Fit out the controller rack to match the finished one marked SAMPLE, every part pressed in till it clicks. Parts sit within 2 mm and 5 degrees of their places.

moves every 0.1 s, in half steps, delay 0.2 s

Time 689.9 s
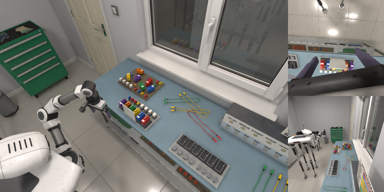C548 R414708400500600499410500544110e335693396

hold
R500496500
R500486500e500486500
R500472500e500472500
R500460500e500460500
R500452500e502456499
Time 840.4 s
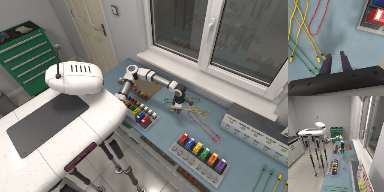C548 R537758438501600500458500409026e455696480

R458500632501566502500
R458500632501566502500
R458500632500566500500
R458500632503568500500
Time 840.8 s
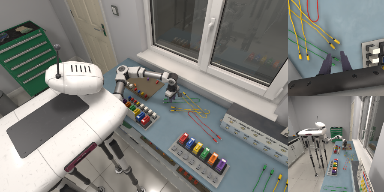C548 R528757465500600500422500438026e438699483

R458500632503568500500
R458500632503566500500
R458500632501566502500
R458500632501566502500
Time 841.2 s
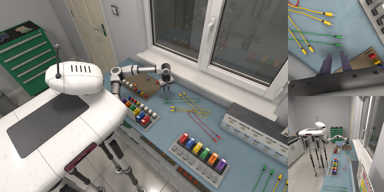C548 R519758492500600500402500481026e428702484

R460506631503566500500
R460520625503562500500
R464538614503558500500
R472558592503548500500
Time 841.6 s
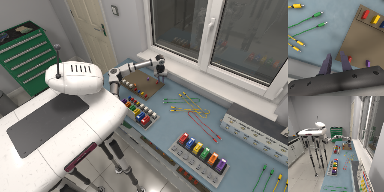C548 R510758519500600499404500527026e428704484

R480570568503536500500
R490564542503522500500
R495548522501512502500
R501528507
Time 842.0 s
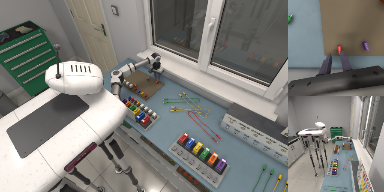C548 R504770537500600499416501555026e431711484

R501514502
R503504500502500499500
hold
R500500500
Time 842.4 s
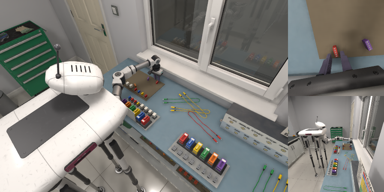C548 R504776538500600499418500557026e432713484

hold
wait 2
R502504499
R502508499
R502514499500498500500
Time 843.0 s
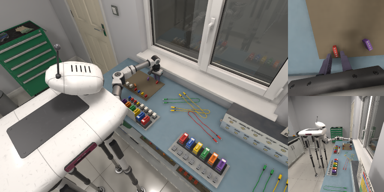C548 R504776538500600500418500557026e432713484

R500520500
R499524498
R499524498
R500518500
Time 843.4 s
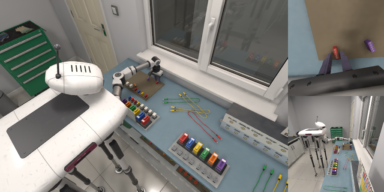C548 R504780538500600500418500557026e432715484

R500510500
R500504500
hold
hold
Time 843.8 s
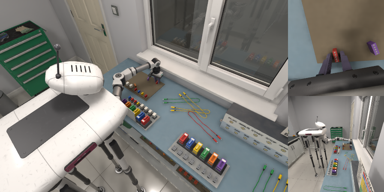C548 R504782538500600500418500557026e432716484

hold
R500500500500500500474
hold
hold
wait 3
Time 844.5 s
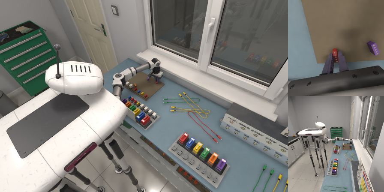C548 R504782538500600500418500557011e432716484

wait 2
R502494499
R502484496500498500500
R503462487500492500500
R506440472500484500500
R514422445500470500500e480468501
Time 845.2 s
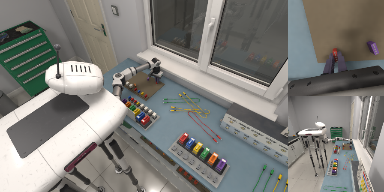C548 R504780538500600500417500556011e431714484

R518416418498456501500
R524424393497442500500
R528440376497432500500
R532462365497426500500
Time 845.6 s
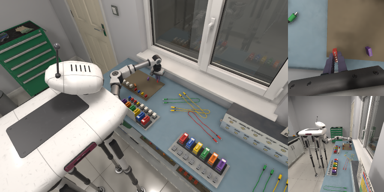C548 R507764525500600501406500534011e426707484

R533480360497424500500
R533494360497422500500
R533498360497422500500
R534500358497422500500
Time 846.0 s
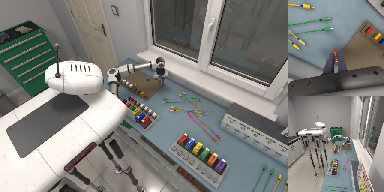C548 R514757498500600501402500482011e425702484

R534502358499422498500
R533502360499422498500
R533502360496422498500
R533502360497422500500
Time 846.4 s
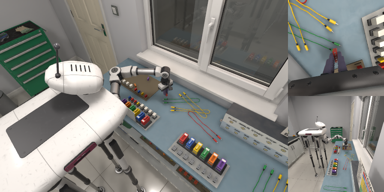C548 R521757469500600501426501433011e434699484

R533502360497422500500
R533500360499422498500
R531500361497422500500
R532500363498422501500
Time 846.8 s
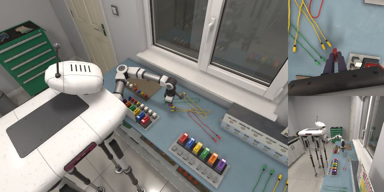C548 R528757441500600501473501404011e451695481

R532500363498422501500
R532504363500424500500
R532508368499426498500
R527514382499432498500
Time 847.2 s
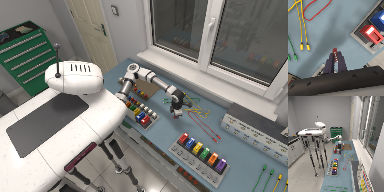C548 R535757412499600501527501404011e474689472

R523520401497442500500
R516520428498458501500
R512518454500474500500
R507510477500486500500
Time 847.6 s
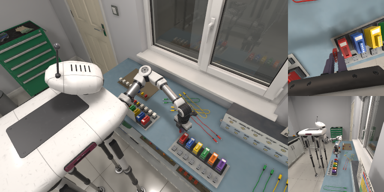C548 R541761389499600501566501425011e491688460

R502506490
hold
R500500500499500498500
hold
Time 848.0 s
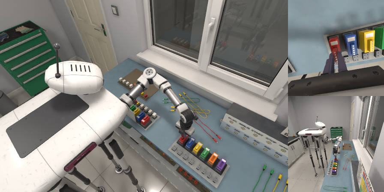C548 R542763384498600501573502431011e493689458

hold
R500504500
R500508500
R499510498
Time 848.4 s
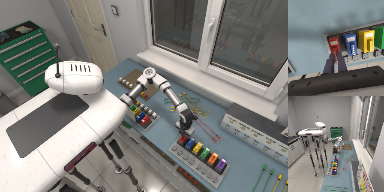C548 R542762384499600500573501431011e493689458

R499512498
R500514500
R500516500
R500518500
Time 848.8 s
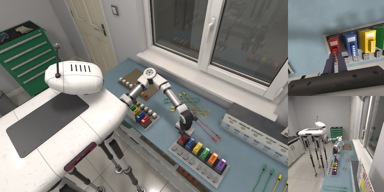C548 R542765384499600500573501431011e493690458

R500516500
R500512500
R500510500
hold
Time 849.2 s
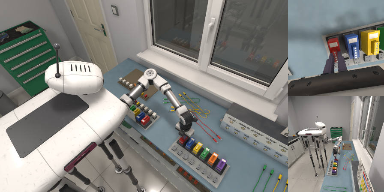C548 R542767384499600500573501431011e494691458

hold
R500506500
R500500500
hold
R500498500
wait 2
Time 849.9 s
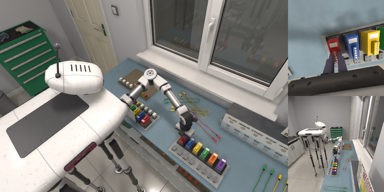C548 R542767384499600500573501431011e494691458

hold
R500498500499500498515
hold
hold
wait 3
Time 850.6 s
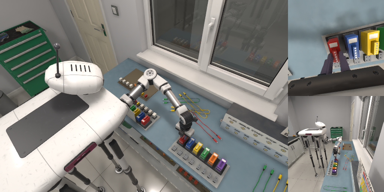C548 R542767384499600500573500431026e493691459

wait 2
R500494500
R500486500
R500470503
R496460508500504500500
R490460526502512499500
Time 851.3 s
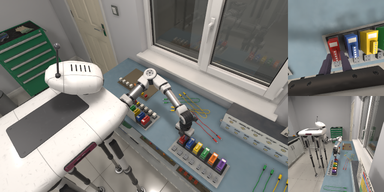C548 R542765384500600500573500431026e493689459

R484470547502520499500
R475482574500532500500
R468492596501542502500e419512559
R462498614501550502500e401522565
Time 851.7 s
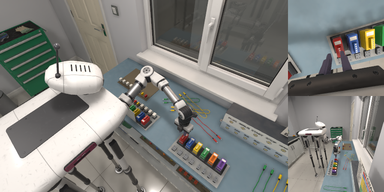C548 R540758391500600500565500424026e484687465

R458500622500556500500
R457500628500558500500
R456500629503558500500
R456500629503558500500
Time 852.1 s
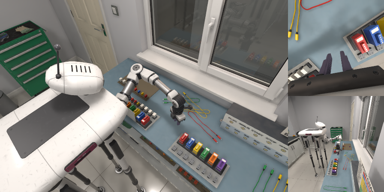C548 R531757415500600500533500406026e462691477

R456500629501558502500
R459500629500558500500
R459500629500560500500
R456500629503560500500
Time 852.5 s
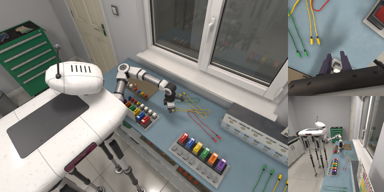C548 R522757441500600500493500400026e439695483

R456500629503558500500
R457500631503558500500
R457500631501558502500
R457500631501560502500
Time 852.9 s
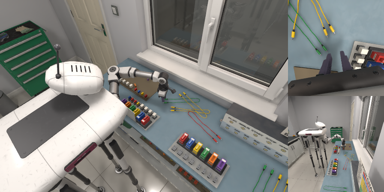C548 R512757468500600500453500412026e421699483

R457500631503560500500
R457500631503558500500
R456498629503558500500
R456498629501558502500
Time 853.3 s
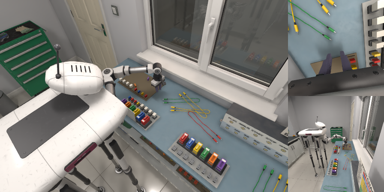C548 R503757495500600500421500438026e413702481

R457500631501560502500
R459502629503560500500
R459508629503558500500
R461524623503554500500
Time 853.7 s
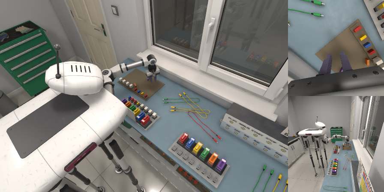C548 R493757522500600499403500476026e413703482

R466542613503550500500
R474562591503542500500
R482572566501532502500
R490564542503520500500
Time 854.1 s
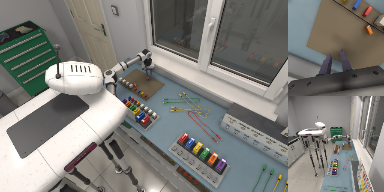C548 R485763546500600499401500512026e421708483

R496548521503510500500
R501528507
R503512503
hold
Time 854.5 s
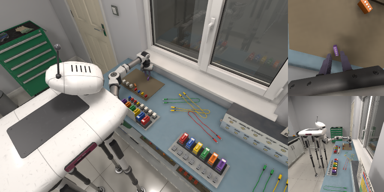C548 R482775553500600500403500525026e425713484

hold
hold
R500504500
R502508499
R502516499
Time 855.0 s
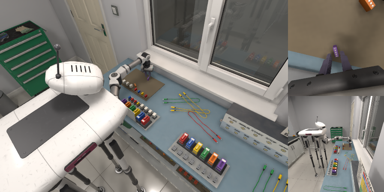C548 R483776553500600500403500525026e425713484

R502520499
R500524500
R500524500
R500518500
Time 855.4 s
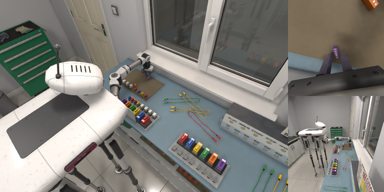C548 R483779553500600500403500525026e425715484

R500510500
hold
hold
hold
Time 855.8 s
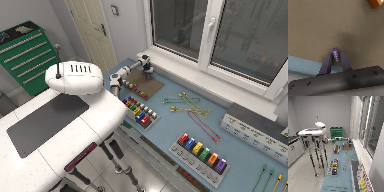C548 R483783553500600500403500525026e425716484

R500500500500500500474
hold
hold
hold
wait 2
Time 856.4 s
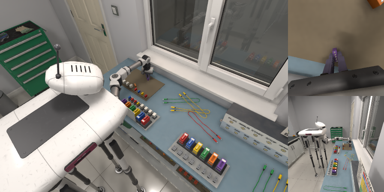C548 R483783553500600500403500525011e425716484

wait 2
R502494499
R502484496
R505464488500496500500
R511442476500490500500
R523424453500484500500
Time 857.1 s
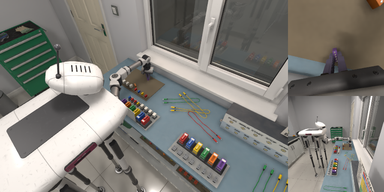C548 R483780553500600500403500525011e424715484

R534414428499476498500e472464497
R545416404497468500500
R554424389497462500500
R558446378497458500500
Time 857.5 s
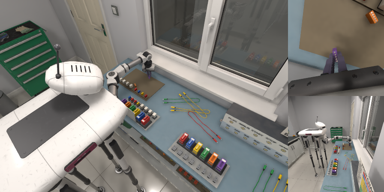C548 R488765542500600501401500511011e419707483

R561468373497456500500
R563486371497456500500
R564496373497456500500
R564500373499456498500
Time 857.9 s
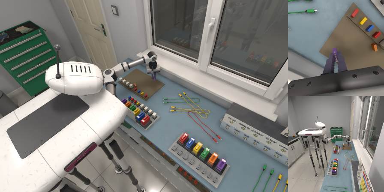C548 R501755517500600501402500481011e418702482

R563500371499454498500
R563500371499456498500
R562502374497456500500e558498504
R562502374497456500500
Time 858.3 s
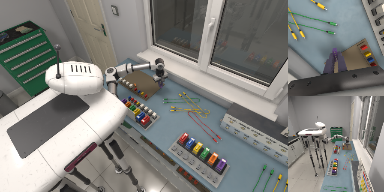C548 R514754491500600501413500451011e425699483

R562502374497456500500
R560500374499456498500
R560500374499456498500
R561500375499456498500
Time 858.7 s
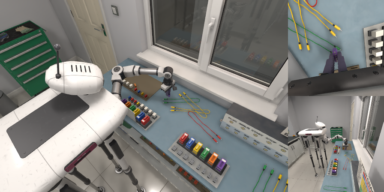C548 R527754465499600500432500427011e441698483

R561500375497456500500
R561500375497456500500
R562500374499456498500
R562500374500454500500
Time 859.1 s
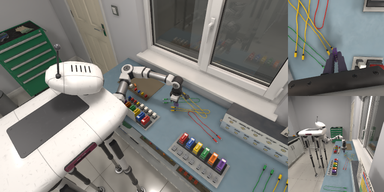C548 R540754440500600500458500409011e461694478

R561500375500456500500
R561500375499456498500e603500436
R561500375499456498500e600498426
R561500375499456498500e595500420
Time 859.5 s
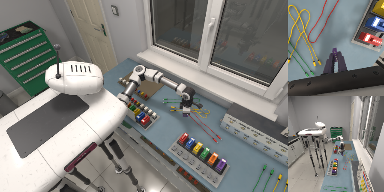C548 R553755414499600501488501401011e484692466

R562498377499456498500e590498411
R561500375499456498500
R561500375499456498500
R562502374500456500500
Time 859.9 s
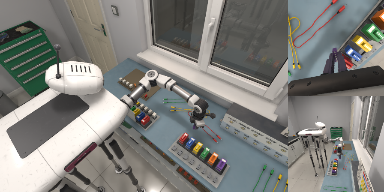C548 R566754388500600500520500402011e503692448

R564504376500456500500
R562514377499456498500
R559522382499458498500
R553528394499462498500
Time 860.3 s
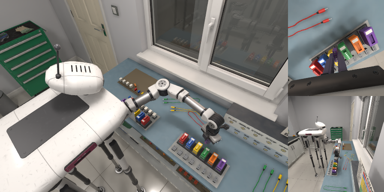C548 R579755362499600501549501413011e517694423

R546530411499468498500
R533528439499478498500
R521520462500486497500
R512512483
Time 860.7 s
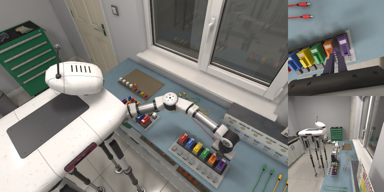C548 R589761341499600500570501428011e523699401

R506506492500496500500
hold
R500500500500500500500
hold
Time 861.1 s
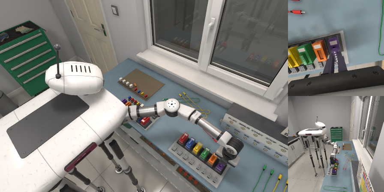C548 R591763338500600500573500432011e523700397

hold
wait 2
R498504501
R498506501501500502500
R498510501
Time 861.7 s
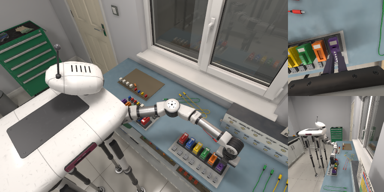C548 R591763338500600500573500432011e523700397

R500512500
R498516501
R500518500
R500518500
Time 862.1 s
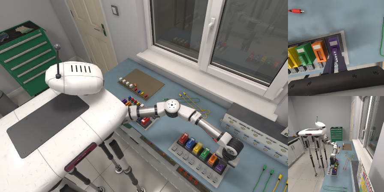C548 R591765338499600501573501432011e523701397

R500516500
R500510500
R501510502500502500500
hold
